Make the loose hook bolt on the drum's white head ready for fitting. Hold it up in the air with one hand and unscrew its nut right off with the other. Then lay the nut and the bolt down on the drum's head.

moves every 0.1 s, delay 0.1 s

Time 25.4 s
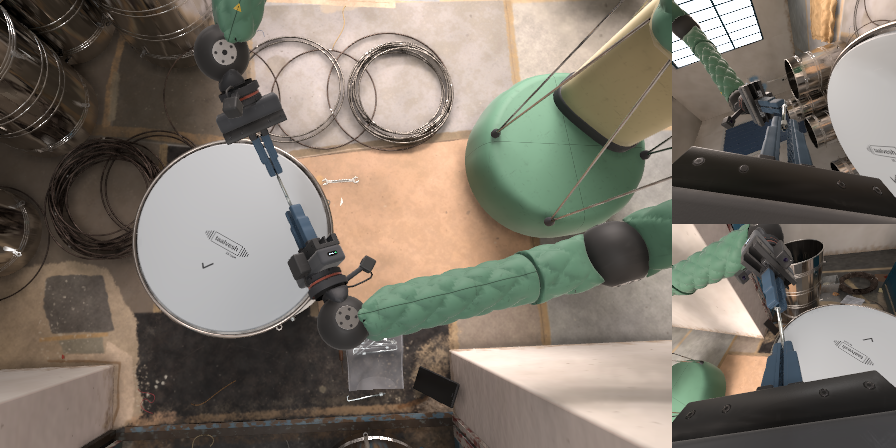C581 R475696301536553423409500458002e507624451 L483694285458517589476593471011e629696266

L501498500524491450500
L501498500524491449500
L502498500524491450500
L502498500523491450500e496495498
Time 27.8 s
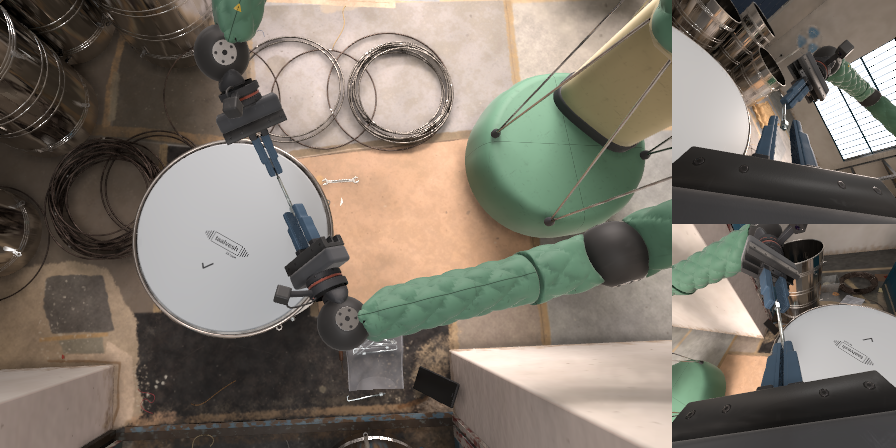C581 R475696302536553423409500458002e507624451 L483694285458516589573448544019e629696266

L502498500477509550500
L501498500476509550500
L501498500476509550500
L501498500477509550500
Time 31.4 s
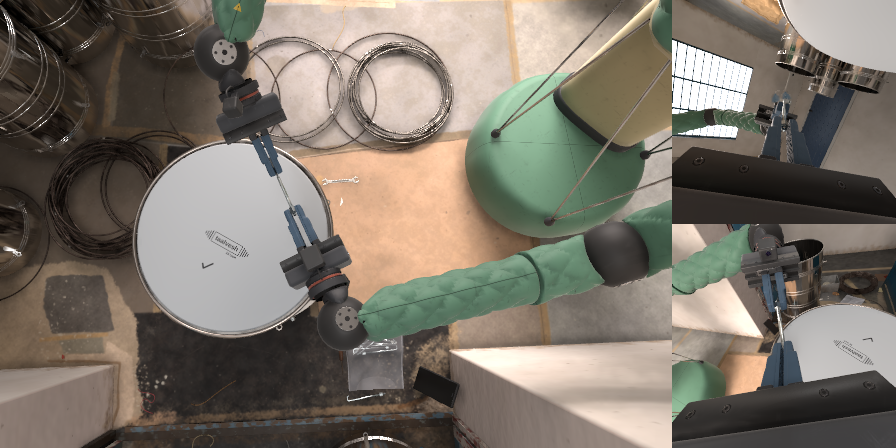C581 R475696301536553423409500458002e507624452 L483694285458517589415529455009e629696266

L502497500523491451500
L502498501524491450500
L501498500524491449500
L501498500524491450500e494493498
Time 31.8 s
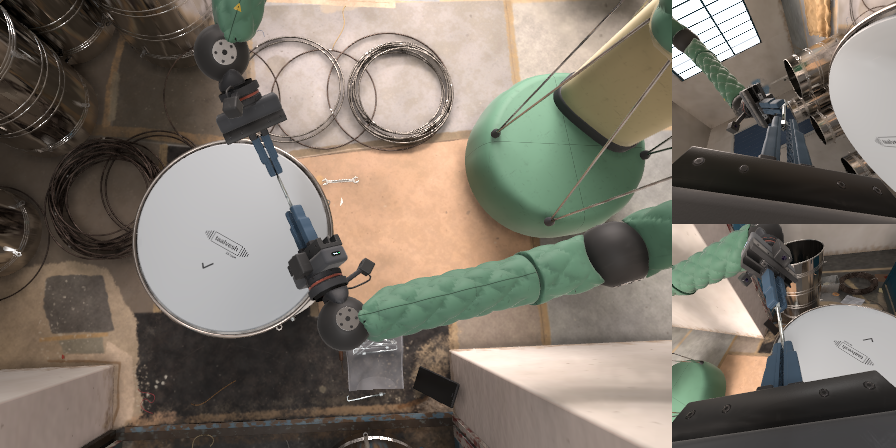C581 R475696302536553423409500458002e507624452 L483694285458516589459584465009e629696266

L501498500523491450500
L502498500524491449500
L502498500523491451500
L501498500524491450500
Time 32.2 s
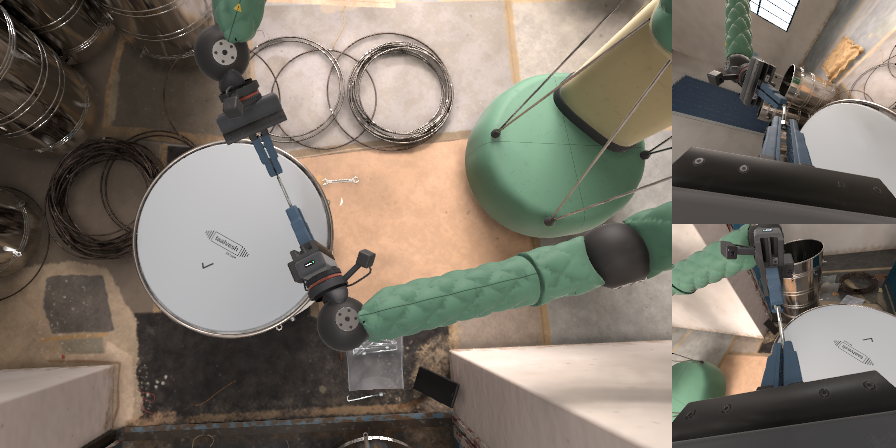C581 R475696301536553423409500458002e507624452 L483694285458517589541591503009e629696266

L501498500523491451500
L502498500523491450500
L502498500523491450500e496495498
L501498500524490450500
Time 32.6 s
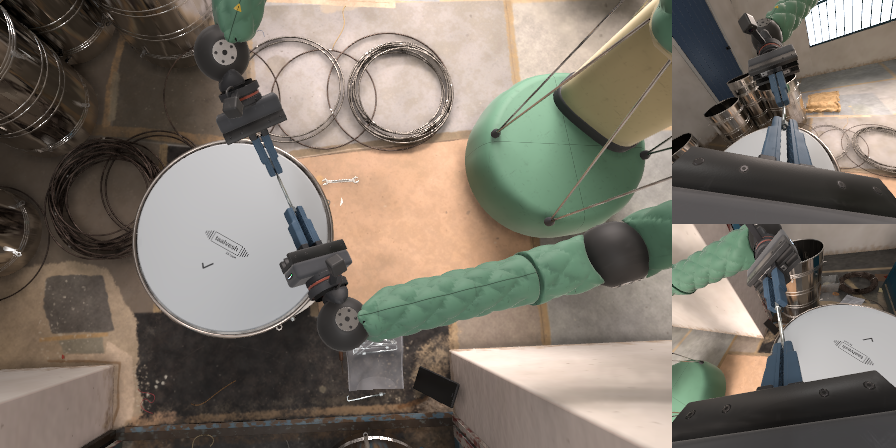C581 R475696302536553423409500458002e507624452 L483694285458517589585542532009e629696266

L501498500524490450500
L502498501524491450500
L502498500523491451500
L501498500523491450500
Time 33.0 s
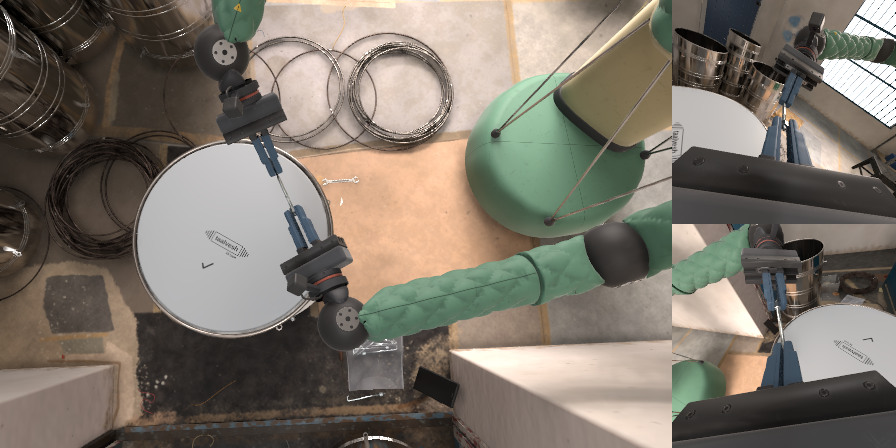C581 R475696302536553423409500458002e507624452 L483694285458516589577454545009e629696266

L501498500524491449500e494493497
L501498500522492453500
L502498500514495470500
hold
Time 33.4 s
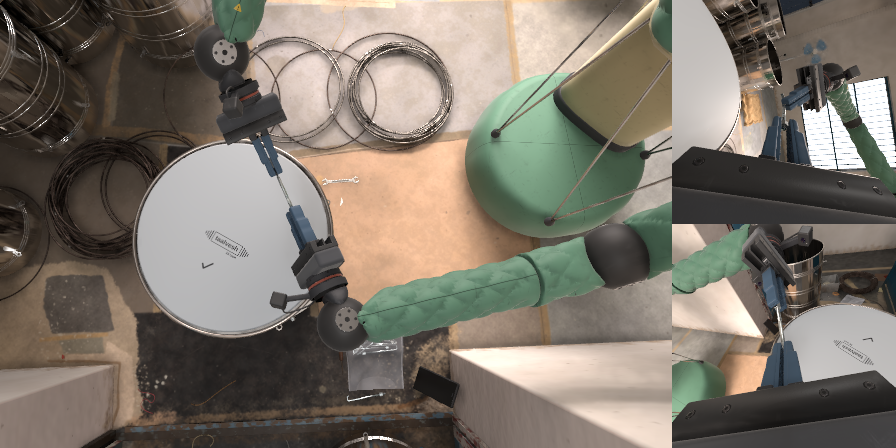C581 R475696301536553423409500458002e507624452 L483694284458516589530409530009e629696265

hold
L501498500500500500500
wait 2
L502498500497501506509
L502498500494502513500
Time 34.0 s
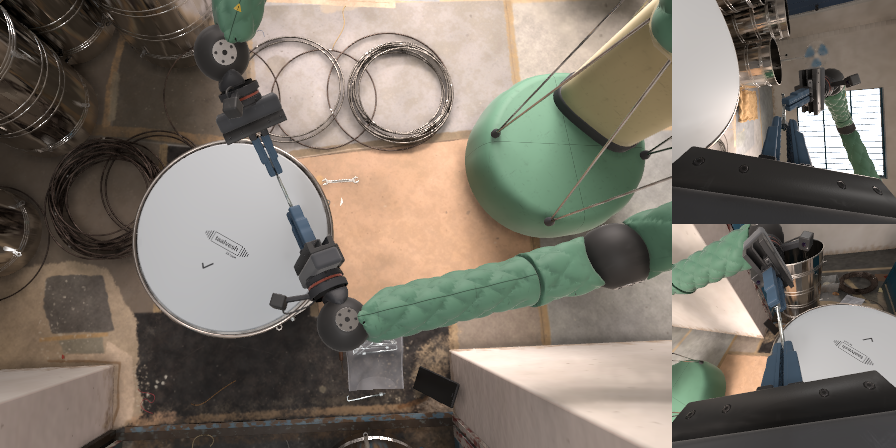C581 R475696301536553423409500458002e507624452 L483694285458516589527408529009e629696265

L501498500487505528500
L501498501481508542500
L501498501478509548500
L502498500477509549500
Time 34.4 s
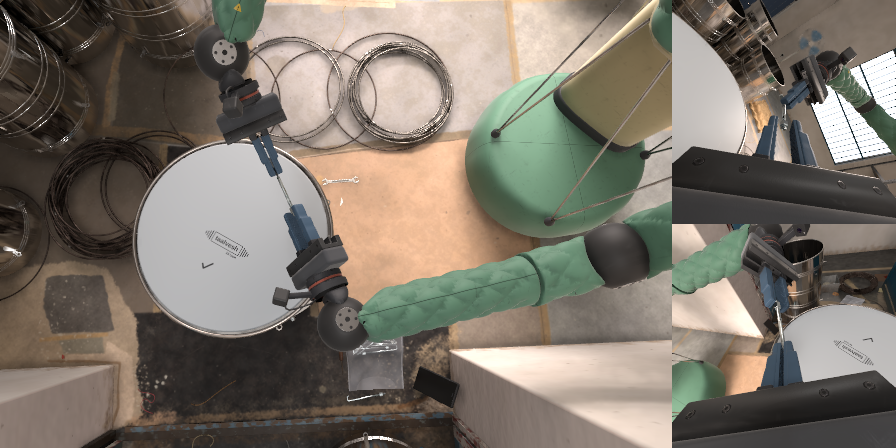C581 R475696301536553423409500458002e507624452 L483694285458516589568440542018e629696266

L502498500477509550500
L502498500476509551500
L501498500477509550500
L501498500476509551500e494493497
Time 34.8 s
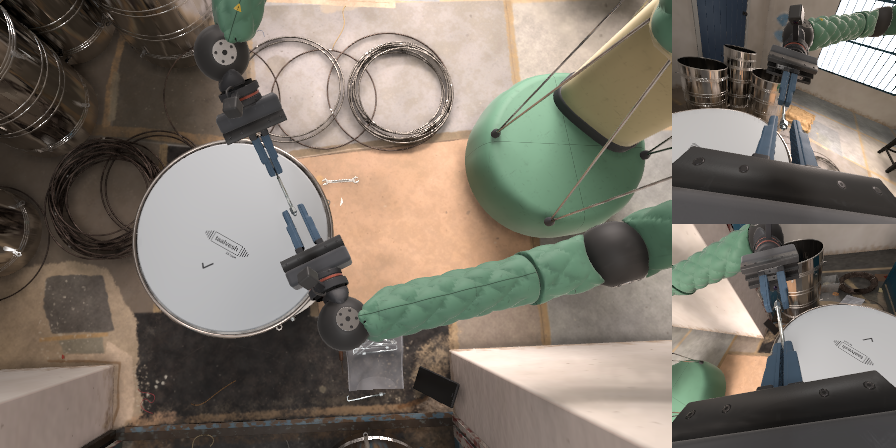C581 R475696301536553423409500458002e507624452 L483694285458516589590517539018e629696267

L501498500477509550500
L502498499476510551500
L501498500476510551500
L501498500477509550500
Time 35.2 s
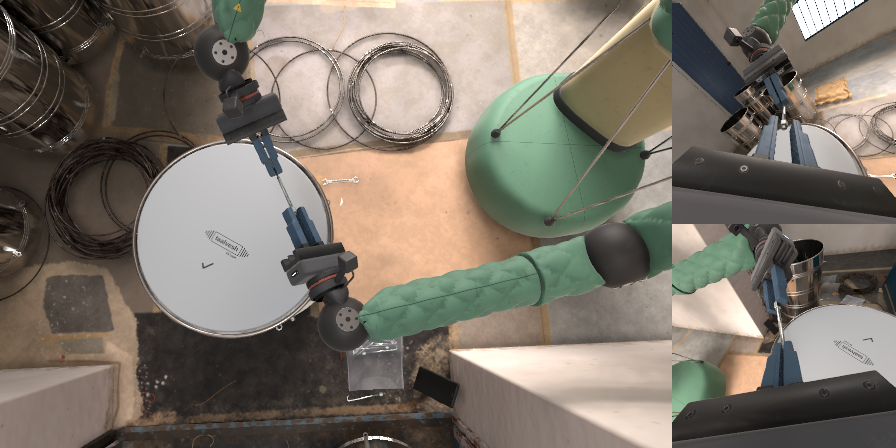C581 R475696301536553423409500458002e507624451 L483694284458516589555583510018e629695266

L501498501477509551500
L502498500476509551500
L502498500476509550500
L501498500476509550500
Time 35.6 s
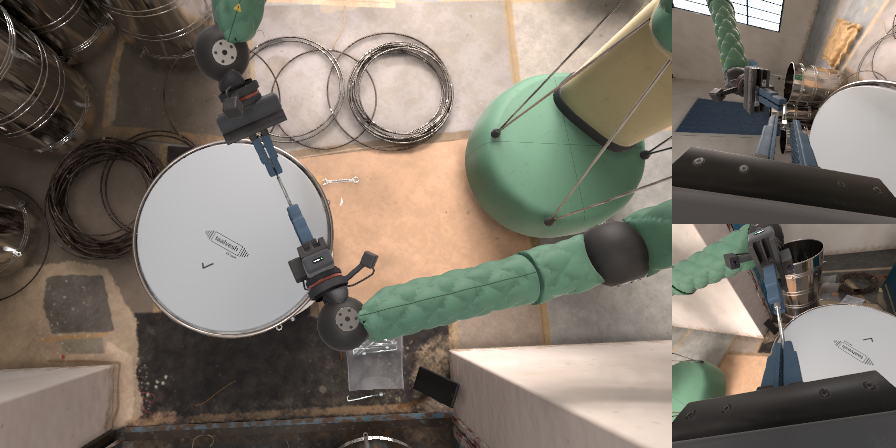C581 R475696301536553423409500458002e507624451 L483694285458516589482595474018e629696266

L501498500476509551500e494494497
L501498500477509550500
L502498500477510550500
L501498501476510551500
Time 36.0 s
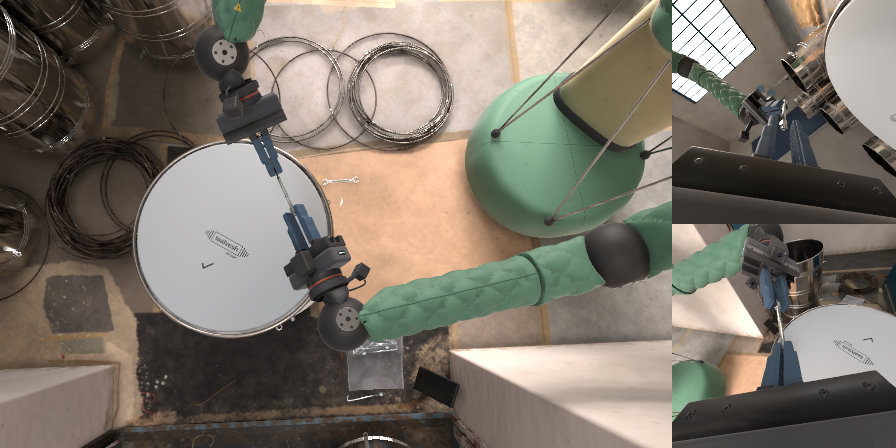C581 R475696301536553423409500458002e507624451 L483694284458516589428553456018e629696266

L501498500476509551500
L501498500477509550500
L502498500477509551500
L502498500476509551500
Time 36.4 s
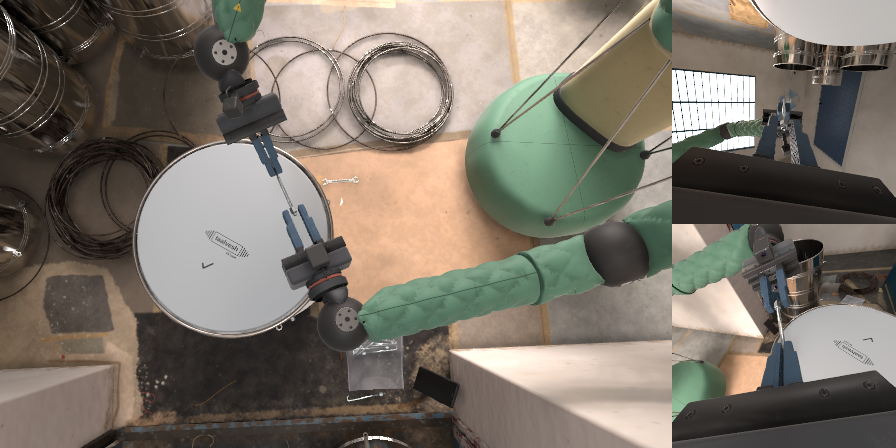C581 R475696301536553423409500458002e507624451 L483694285459516590413465466018e628696266

L501498500476509551500
L501498500477509550500e495494497
L501498500477509550500
L502498500479508546488
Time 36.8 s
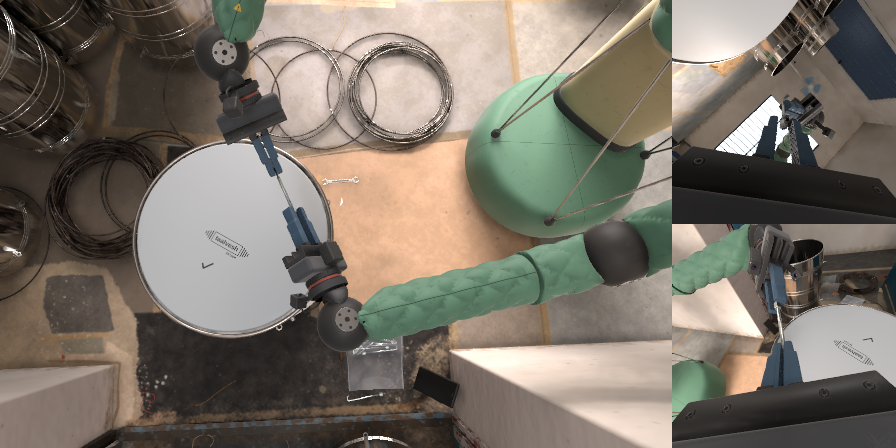C581 R475696301536553423409500458002e507624451 L483694285458516589453412494018e629696266

hold
L501499500500500499500
L501498500512495474500
L501498500520492458500
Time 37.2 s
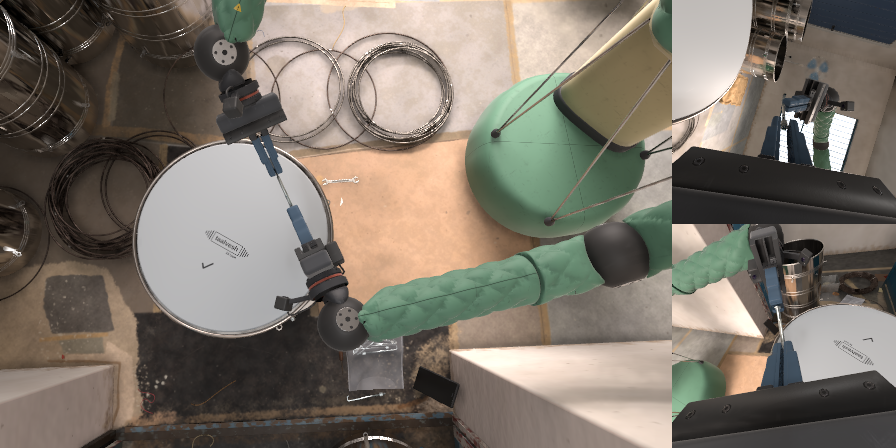C581 R475696301536553423409500458002e507624452 L483694285458516589483402510011e629696266

L502498500523491451500
L502498500523491450500
L501498500523491450500e495494497
L501498500524491449500
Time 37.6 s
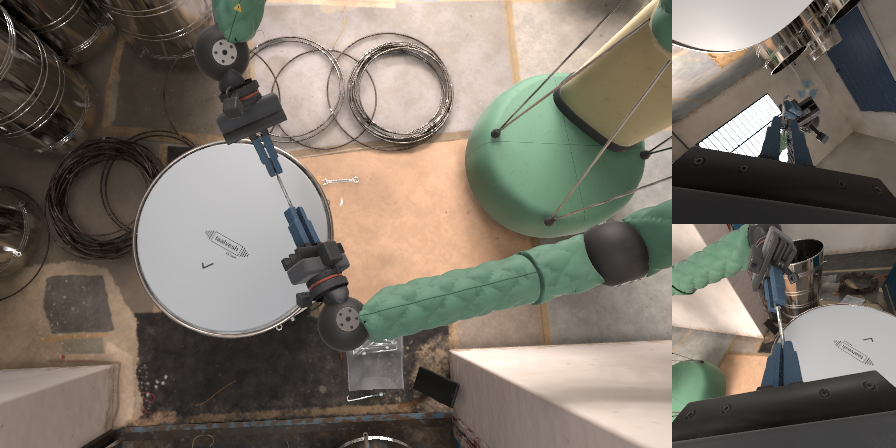C581 R475696301536553423409500458002e507624451 L483694285458516589430432479011e629696267

L502498500523491450500
L502498500523491451500
L501498500523491451500
L501498500523491451500
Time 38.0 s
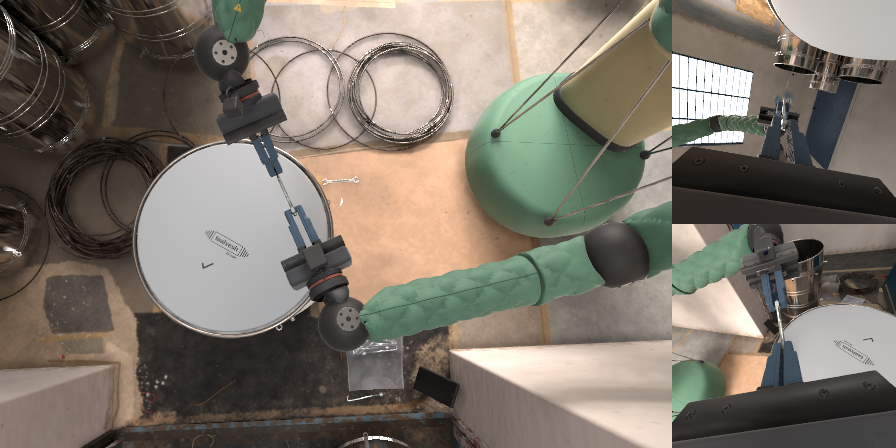C581 R475696301536553423409500458002e507624452 L483694284458517589413518455011e629696266

L502498500524491450500
L502498500524491449500e494493498
L501498500524491450500
L501498500523491451500
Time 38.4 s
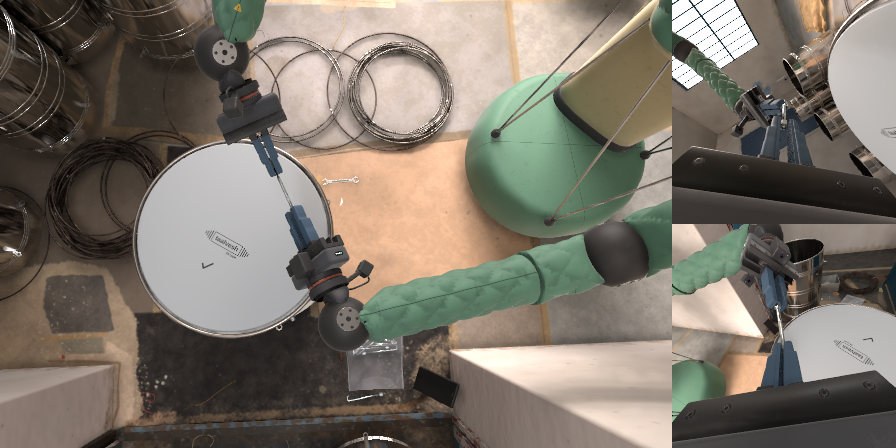C581 R475696301536553423409500458002e507624451 L483694284458517589459584465011e629696266

L502498500524491450500
L502498500524491450500
L502498500524491450500e495494498
L501498500524491449500
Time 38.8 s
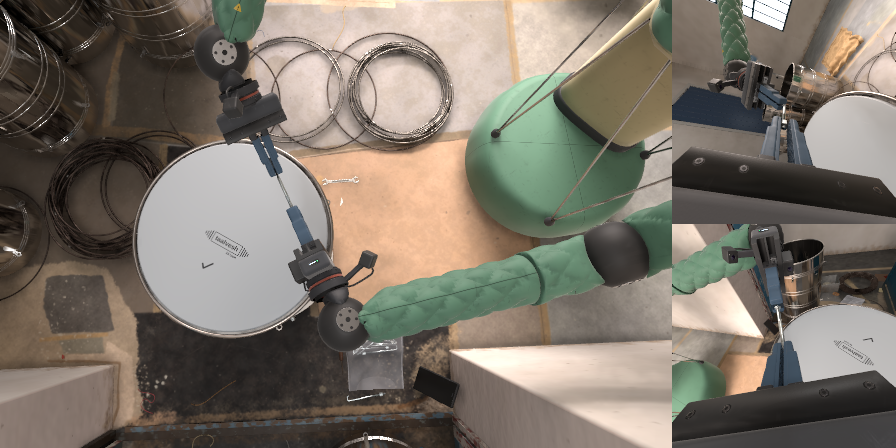C581 R475696302536553423409500458002e507624451 L483694284458516589532595498011e629696266

L501498500524491450500
L502498501523491451500
L502498500523491451500
L501498500524491449500
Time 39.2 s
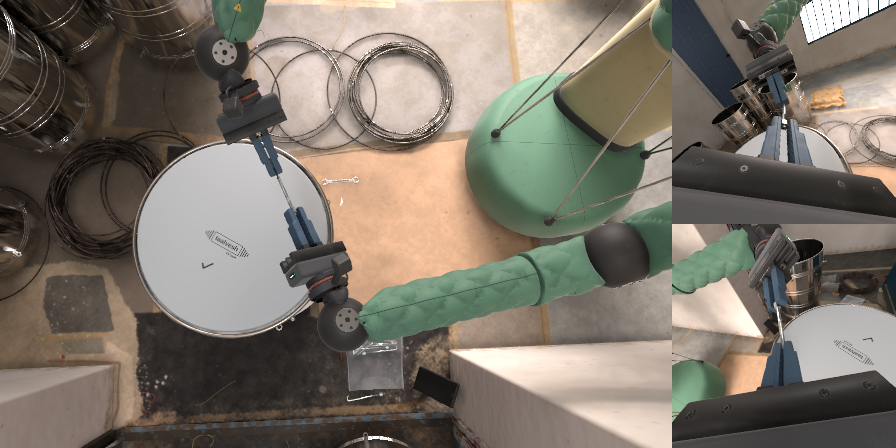C581 R475696302536553423409500458002e507624452 L483694284458516589580553528011e629696266

L501498500523491450500
L502498500523491449500e495495497
L502498500524490450500
L501498500524490450500
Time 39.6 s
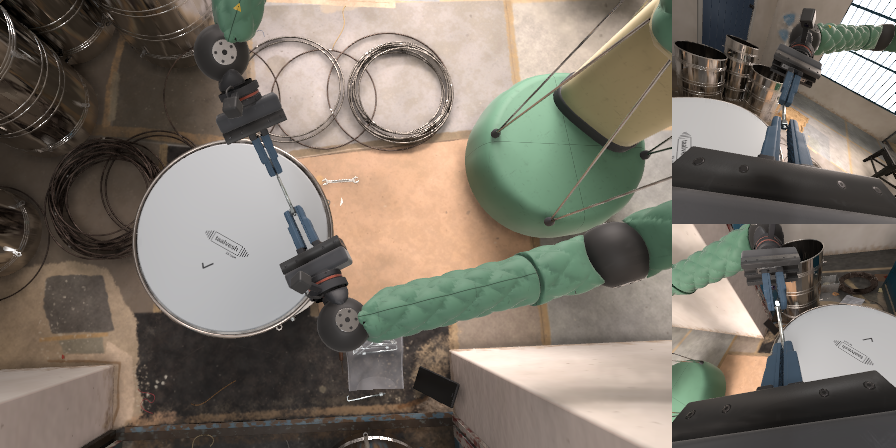C581 R475696302536553423409500458002e507624452 L483694284458517589585472545011e629696266

L501497500523491451500
L501498500521492454500
L502498500514495471500
hold
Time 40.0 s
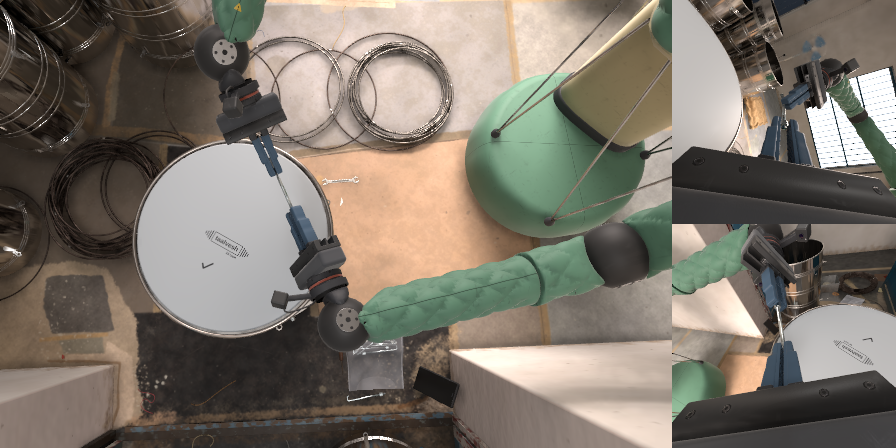C581 R475696302536553423409500458002e507624452 L483694284458517589530410531011e629696266

hold
L501498500500500500500
hold
hold
L502498500498501505510
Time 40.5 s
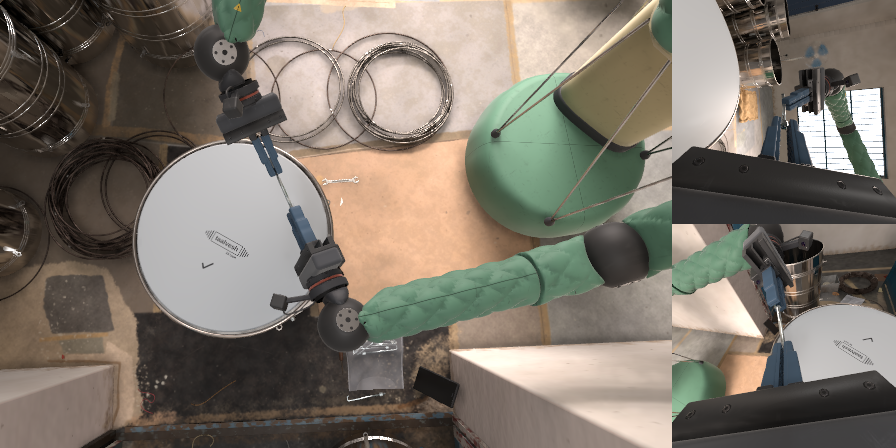C581 R475696301536553423409500458002e507624452 L483694284458516589526408529011e629696266

L502498500494502513508e495493497
L501498500487505529500
L501498500480508543500
L501498501478509548500
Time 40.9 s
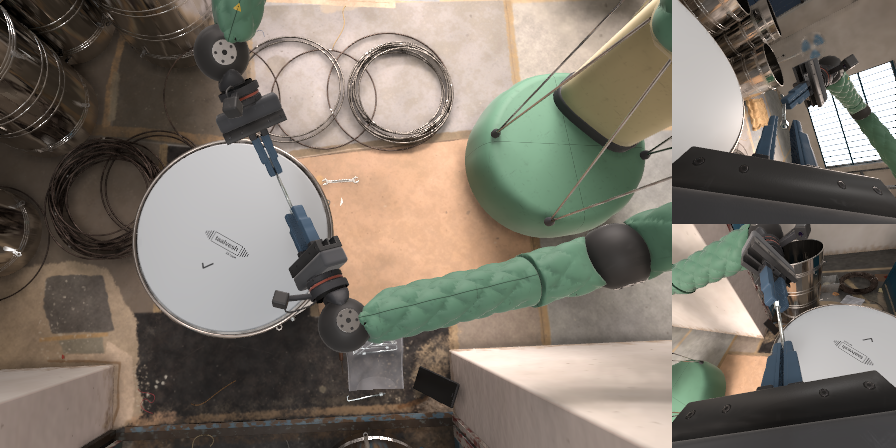C581 R475696301536553423409500458002e507623451 L483694284458516589560432541019e629695266

L501498501477509550500
L502498500476509551500
L502498500476509551500
L502498500476510551500
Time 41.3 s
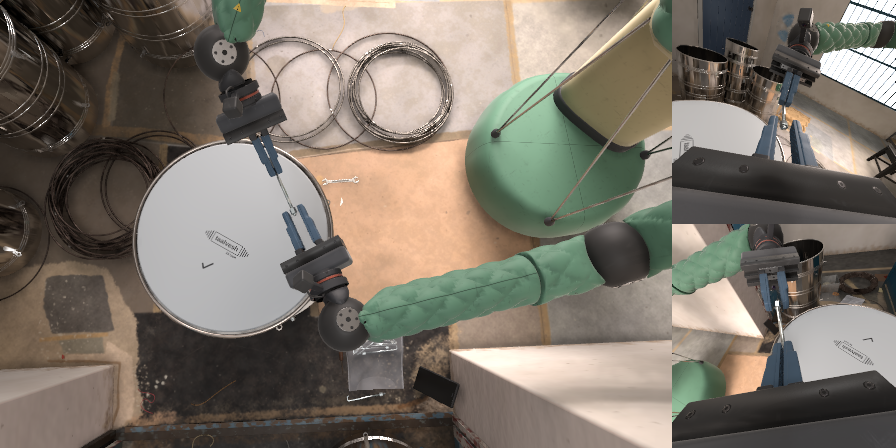C581 R475696301536553423409500458002e507623451 L483694284458516589591506542019e629696266

L501498500476510551500e494494497
L501498500477509550500
L501498500477509550500
L501497501477509550500
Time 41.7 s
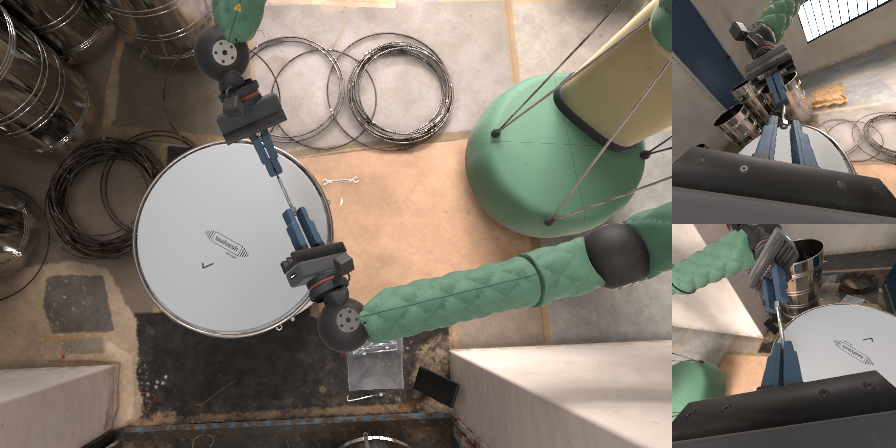C581 R475696301536553423409500458002e507624452 L483694284458516589561578514019e629696266

L501498500477509549500
L502499500476509550500
L502498500477509550500
L501498500477509550500
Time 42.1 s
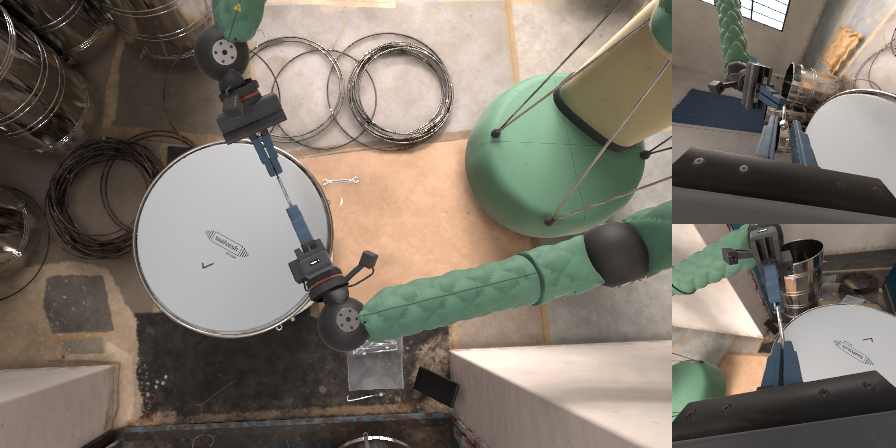C581 R475696302536553423409500458002e507624452 L483694284458516589501598482019e629696266

L501498500477509550500e494493497
L501498500476509551500
L502498500476509551500
L502498501476509551500
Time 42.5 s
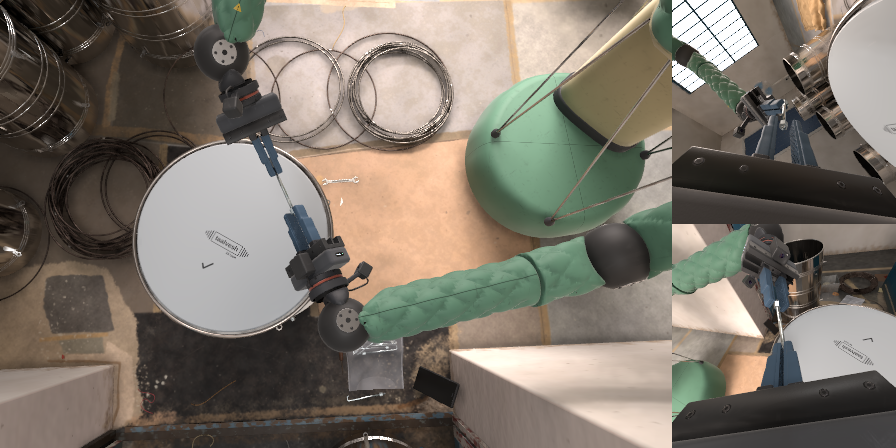C581 R475696301536553423409500458002e507624452 L483694284458516589427553456019e629696266

L501498500476509550500
L501498500476509550500
L501498500477509550500
L502498500477509550500
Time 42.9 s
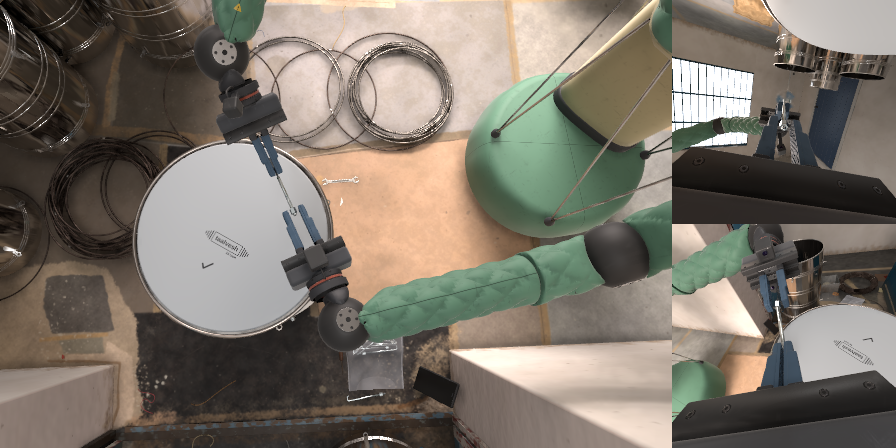C581 R475696301536553423409500458002e507624452 L483694284458516589411473463019e629696266

L501498500477509550500
L501498500476509550500
L501498500476509550500e495494497
L502498500477509550500
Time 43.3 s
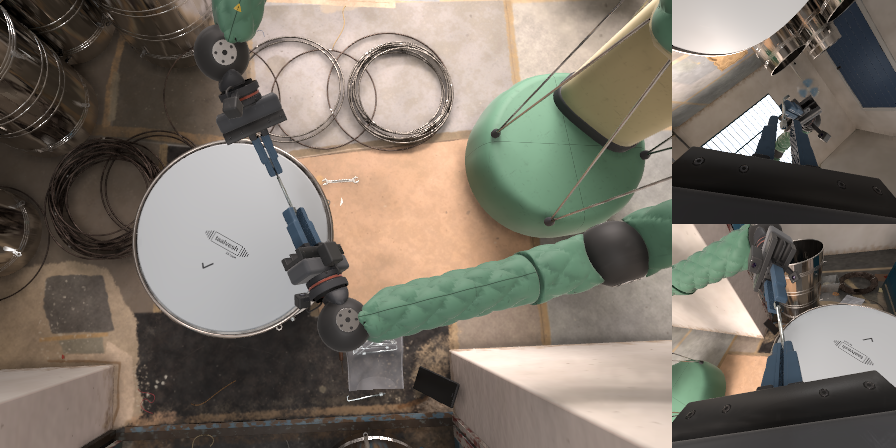C581 R475696301536553423409500458002e507624452 L483694284458516589445417490019e629696267

L502498500479508546488
hold
L501498500500500499500
L501498500512496474500
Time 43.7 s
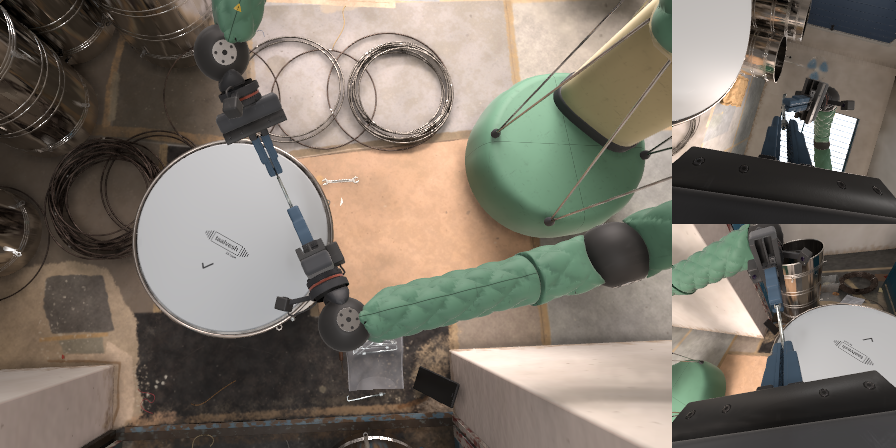C581 R475696301536553423409500458002e507624452 L483694284458516589488402512010e629696266

L501498500520492458500
L501498500523491452500
L502498500524491449500e495494497
L502498500523491450500
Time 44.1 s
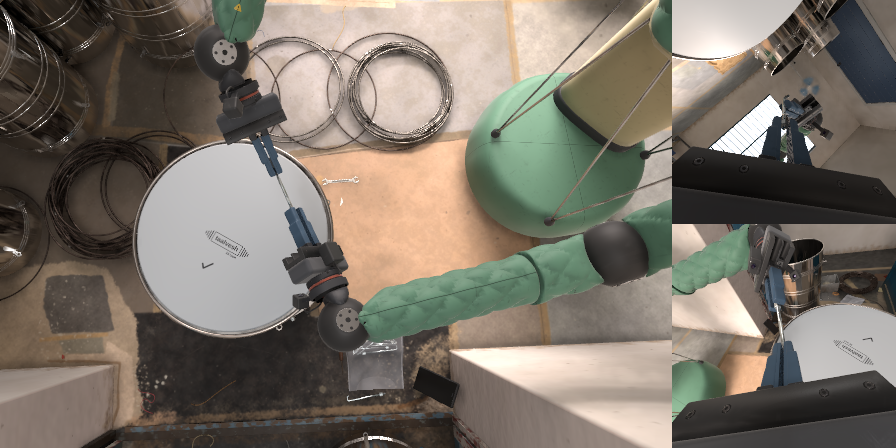C581 R475696301536553423409500458002e507624452 L483694284458516589436425483009e629696267

L501498500523491450500
L501498500523491451500
L501498500523491450500
L502498500523491450500
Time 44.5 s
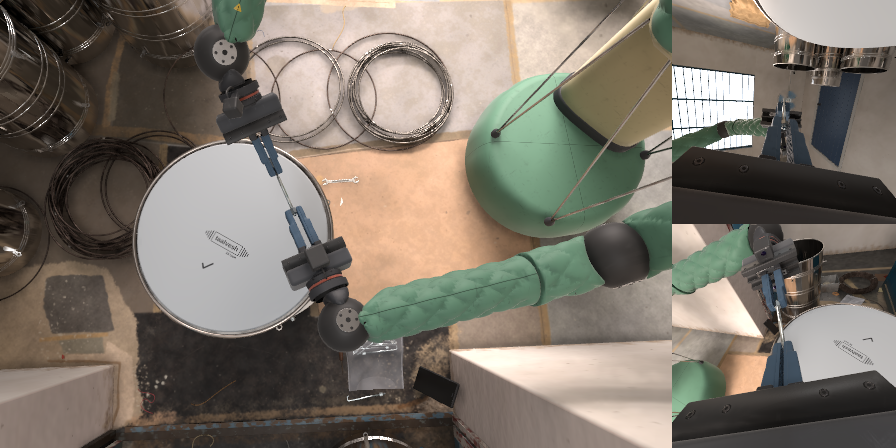C581 R475696302536553423409500458002e507624452 L483694284458516589410507456009e629696266

L502498500524491449500
L502498500524491450500
L501498500524491450500e495493497
L501498500523491451500
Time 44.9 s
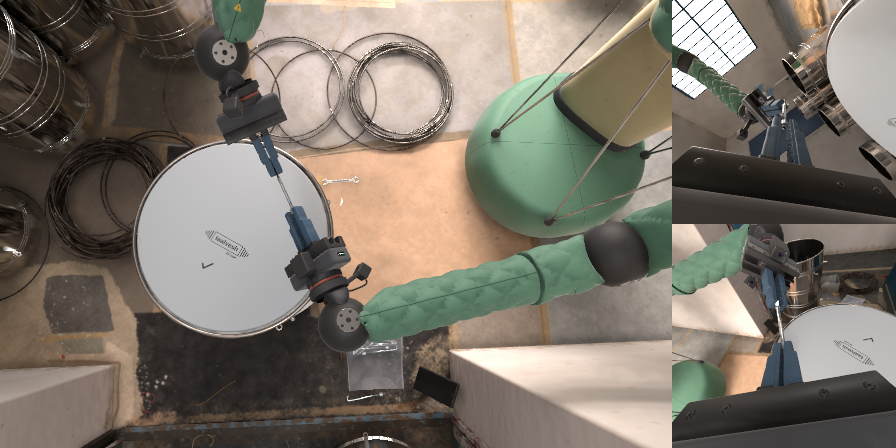C581 R475696302536553423409500457002e507624451 L483694284458516589450578462009e629696266

L502498500523491450500
L502498500523491451500
L501498500524491451500
L501498500524491450500
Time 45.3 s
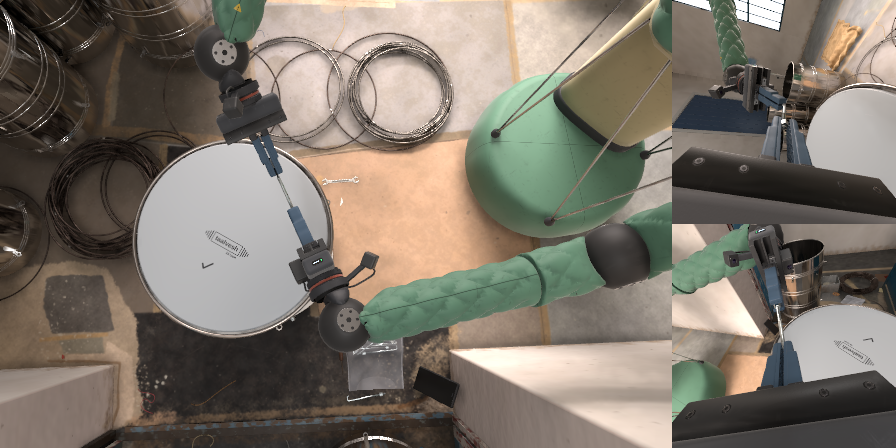C581 R475696301536553423409500458002e507624451 L483694284458516589523597493009e629696266

L502498500524491450500
L502498500524491449500
L502498500523491451500e494494498
L501497500524491450500
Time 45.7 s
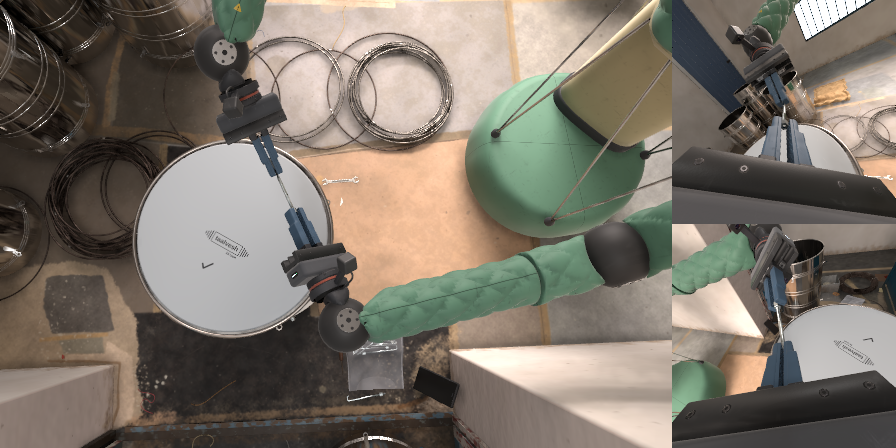C581 R475696301536553423409500458002e507624451 L483694284458517589576561524009e629696266

L502498500524491450500
L502498501523491450500
L501498500524491449500
L501498500524491450500e494494498
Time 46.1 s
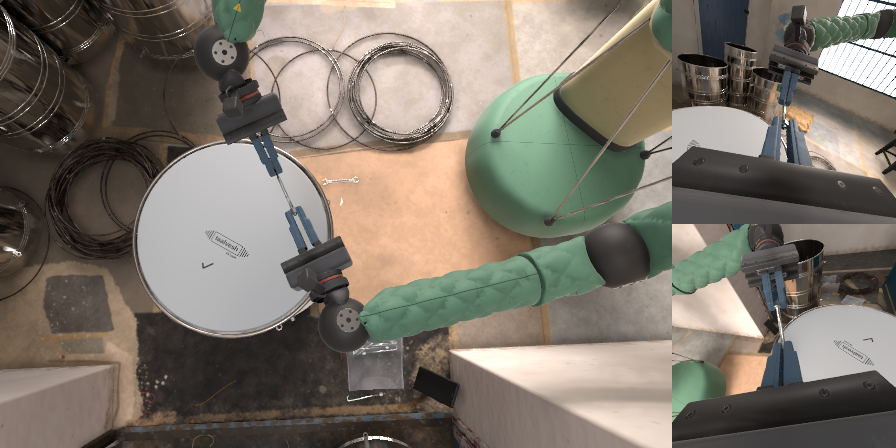C581 R475696302536553423409500458002e507624452 L483694284458517589585472545009e629696266

L502498500523491451500
L502498500524491449500
L501497500522491453500
L501498500514494471500
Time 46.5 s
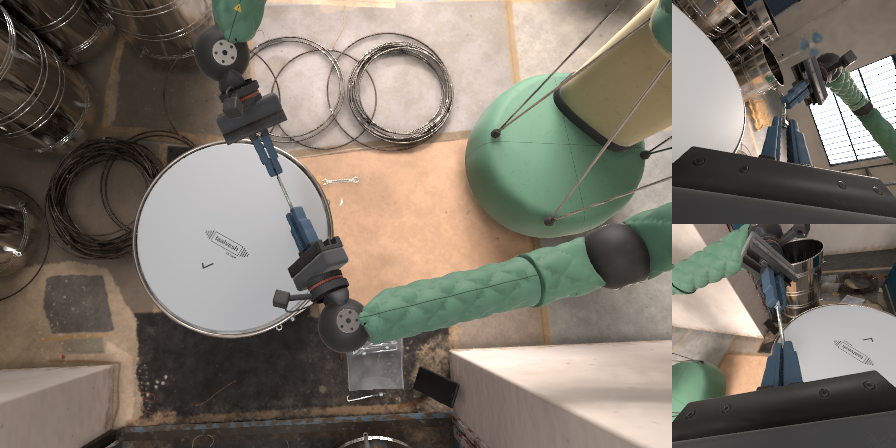C581 R475696301536553423409500458002e507624452 L483694284458516589535412533009e629696265

L501498500505498489500
hold
hold
L502498500498501506509
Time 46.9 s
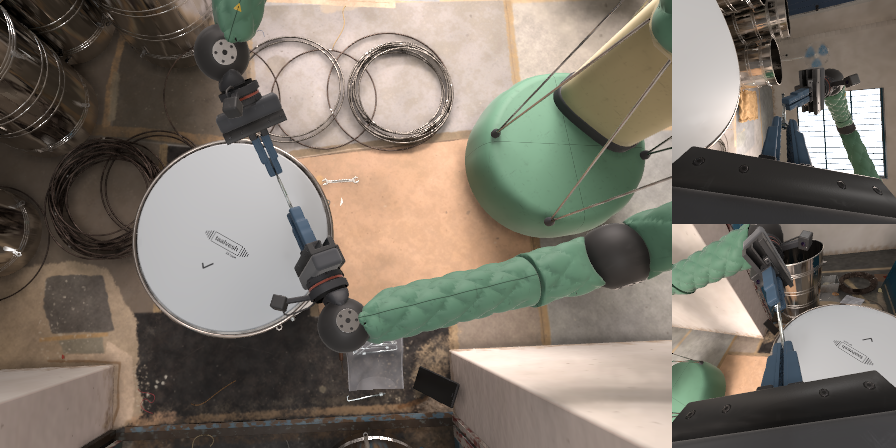C581 R475696301536553423409500458002e507624452 L483694284458517589526408529009e629696265

L502498500494502514500
L501498500487505528500
L501498500480508542500
L501498501477509549500
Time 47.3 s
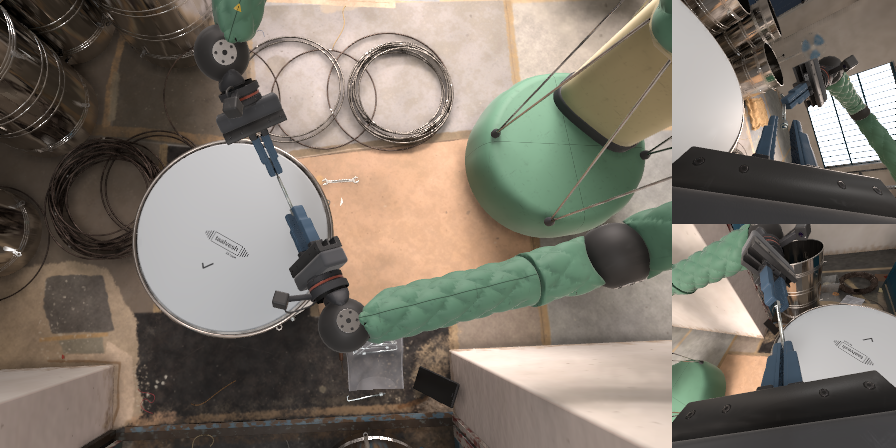C581 R475696301536553423409500458002e507624452 L483694284458516589561432541018e629696266

L502498500477509550500
L502498500476509551500e495494497
L501498500477509550500
L501498500476510551500
